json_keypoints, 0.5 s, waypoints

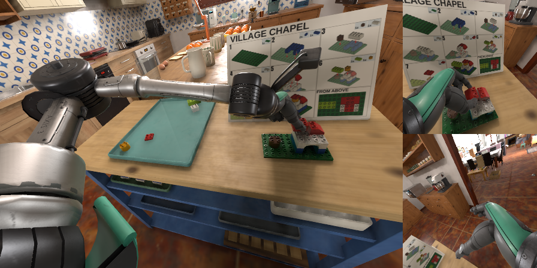R 467 -317 424, 72 43 -54, 50 -86 -1, 96, tips 15 -12 123, 21 106 124, 4 106 125, -13 107 122, -28 104 102. L 592 78 77, 26 -58 -77, -92 -40 0, 14, tips 15 -27 124, 15 -67 125, 7 -44 63, -10 -42 56, -22 -42 51. Base. Head 38 25. Camera 212 57 346, 54 56 -63, 58 -79 -19
{"right": {"points": [379.8, -368.6, 488.8, 437.6, -267.2, 424.5, 495.8, -367.5, 423.3], "thumb": [14.9, -12.0, 123.1], "index": [21.1, 105.6, 124.2], "middle": [3.9, 106.3, 125.3], "ring": [-12.5, 106.7, 121.6], "little": [-28.1, 104.4, 102.2]}, "left": {"points": [560.7, 147.9, 168.9, 576.2, 71.0, 76.5, 607.3, 84.6, 76.7], "thumb": [15.1, -26.9, 124.0], "index": [15.3, -67.5, 124.8], "middle": [6.6, -44.4, 62.7], "ring": [-10.4, -41.8, 55.9], "little": [-21.9, -41.6, 51.0]}, "base": [0.0, 0.0, 0.000], "head": [0.662, 0.437]}

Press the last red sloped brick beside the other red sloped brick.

{"right": {"points": [379.1, -368.6, 489.3, 437.4, -267.4, 425.2, 495.3, -367.9, 424.0]}, "left": {"points": [563.8, 139.5, 160.2, 586.1, 65.6, 67.8, 604.4, 73.6, 67.9], "thumb": [17.1, -49.4, 116.6], "index": [18.7, -44.8, 116.9], "ring": [-10.1, -41.7, 56.5], "little": [-21.4, -41.6, 50.8]}, "base": [0.0, 0.3, -0.001]}
